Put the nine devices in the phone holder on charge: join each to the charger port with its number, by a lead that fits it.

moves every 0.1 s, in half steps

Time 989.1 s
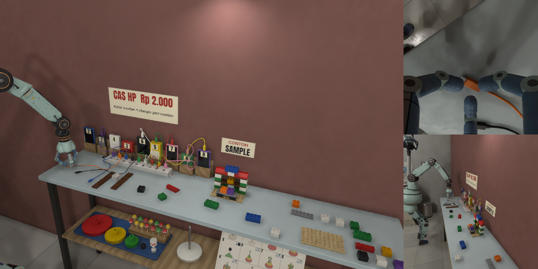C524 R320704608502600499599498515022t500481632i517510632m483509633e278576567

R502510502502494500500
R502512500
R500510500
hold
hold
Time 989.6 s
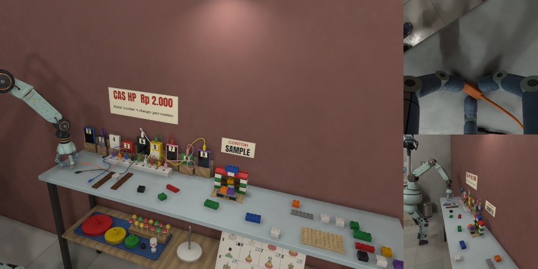C524 R320706608502600500598498518022t500482632i517510632m483509633e279577568

R500502500t500499501
hold
hold
hold
hold
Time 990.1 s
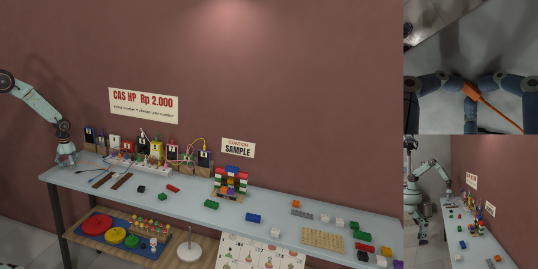C524 R320706608502600500598498518022t500481632i517510632m483509633e279577568

R500500500501500492500
R500500500503500486500
R500500500502500488500
hold
R500500500
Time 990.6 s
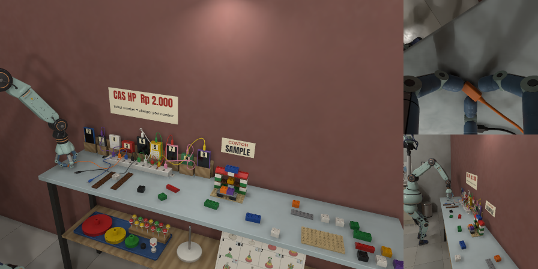C524 R320706608509600502598491518022t500481633i517510632m483509633e277576568

hold
hold
hold
hold
hold
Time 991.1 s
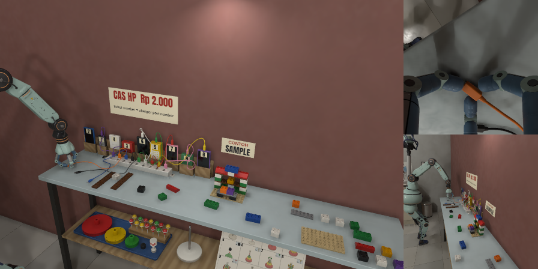C524 R320706608509600502598491518022t500481633i517510632m483509633e277576568

hold
hold
R500500500502500490500
R498498500503500482500
R496498501502500488500
hold
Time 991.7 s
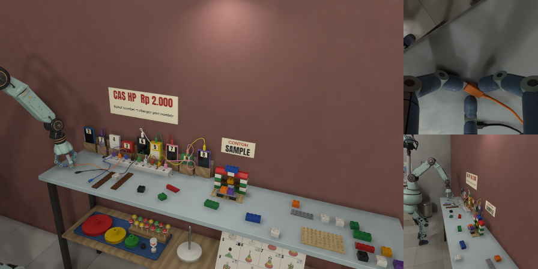C524 R320706608517599503597483518022t500481633i517510632m483509633e275574568

hold
hold
R502494498499504506500
R505488497497508514500
R509492498497506518500
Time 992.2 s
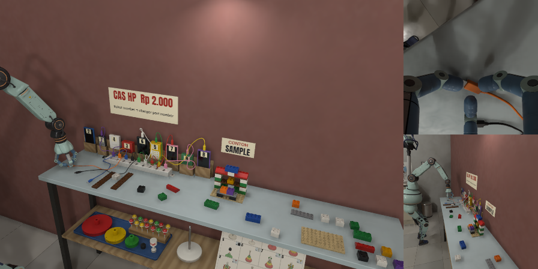C524 R320705608513599502598487515022t500481633i517510632m483509633e276574567

R510500502499502518500
R508506503500500512500
R504508501
R500508500
R500508500
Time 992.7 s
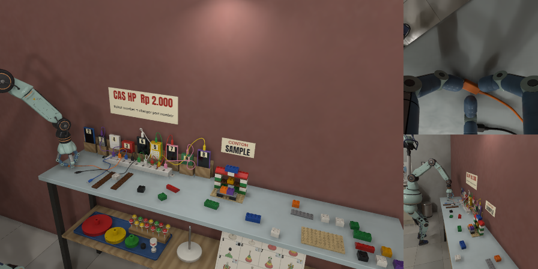C524 R322706608504600501599496514022t500481633i517510632m483509633e279577567

hold
hold
hold
R500504500499500506500
R498506500498500510500
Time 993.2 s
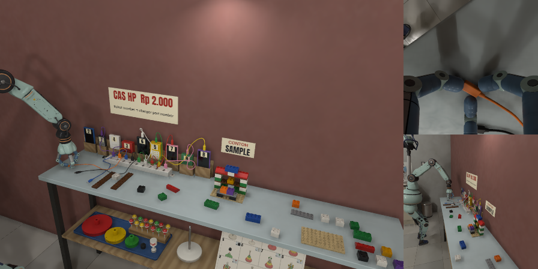C524 R321706608502600501599498514022t500481632i517510632m483509633e280578568

hold
R500504500500500502500
R500502500
Rt500499502
hold
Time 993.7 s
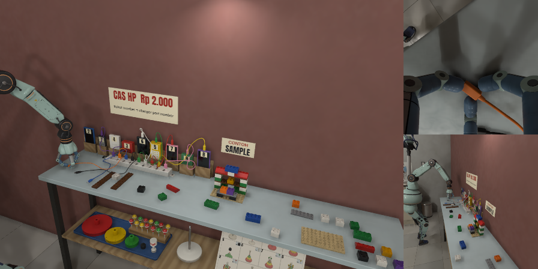C524 R321707608499600500599501514022t500481632i517510632m483509633e281578568

hold
hold
hold
hold
hold
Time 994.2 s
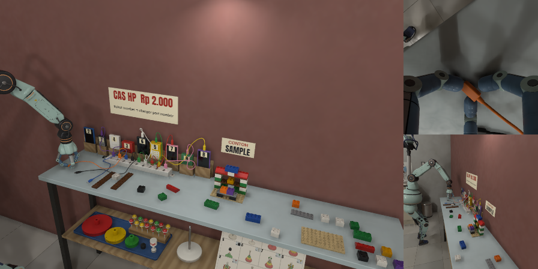C524 R321707608499600500599501514022t500481633i517510632m483509633e281578568

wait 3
Ri496497501m504498501
Ri493496495m508496495
Ri492496495m508496495
Ri492496494m508496494
Ri492496494m508496494
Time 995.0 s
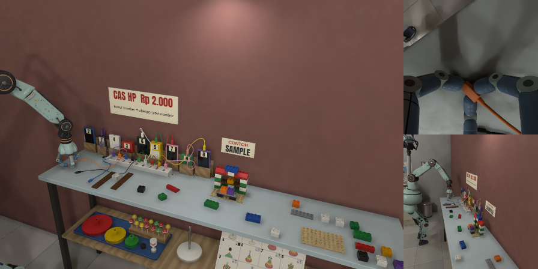C524 R321707608499600500599501514015t500481633i512506630m488506631e281578568

Ri492497494
hold
Rm507499496
Ri493499496
hold
hold
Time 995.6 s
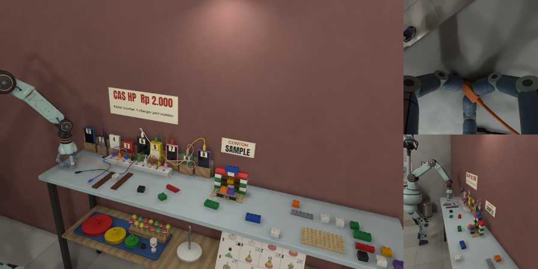C524 R321707608499600500599501514015t500480633i512505629m488505630e281578568

R502488500
R502470502
R501448506503494496500
R502430511507488493500
R507414520513476486500
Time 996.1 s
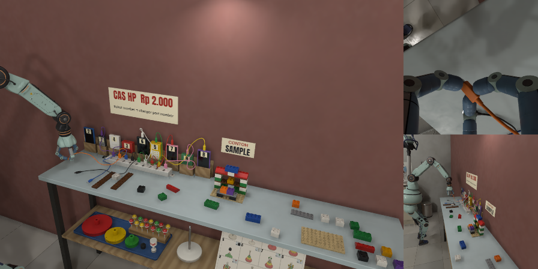C524 R322694610503600504598497521015t500480634i512505629m488505630e277572564

R511406527518466479500
R512408533521460473500
R513418537521458473500
R517424540521458473500
R519432540521460473500
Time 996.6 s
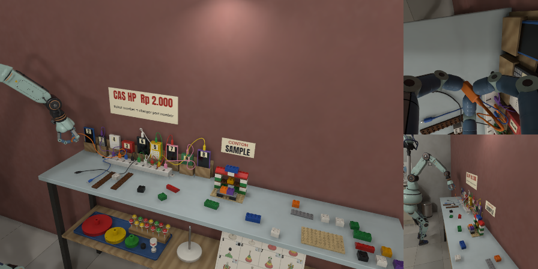C524 R327671621520594528580468551015t500480634i512505629m488505630e267559554

R520432544523460474500
R521434551523458474500
R524436557523458474500
R527438564521460473500
R528448568518466479500
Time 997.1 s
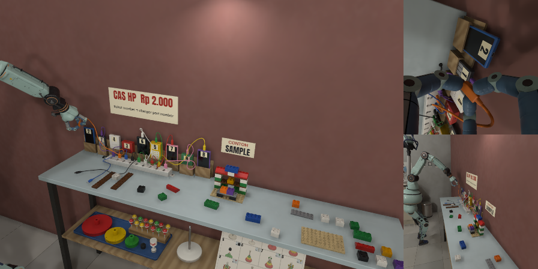C524 R333654637525580554546441566015t500480634i512505629m488505630e265556550

R528458570515472483500
R524478559510484490500
R518492548505492495500
R509500526
R502500509
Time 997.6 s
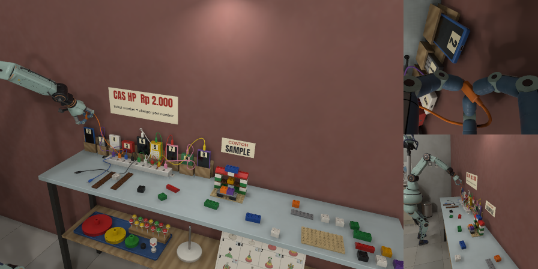C524 R338650649524575561535434567015t500480634i512505629m488505630e269561555

hold
R500500500
Rt500490502
Rt500487503
Rt500487503
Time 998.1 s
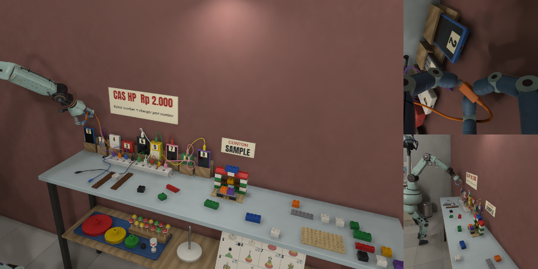C524 R338650649524575561535434567021t500471636i512505629m488505630e269561555

Rt500486502
Rt500486501
Rt500486501
Rt500484502
Rt500483501
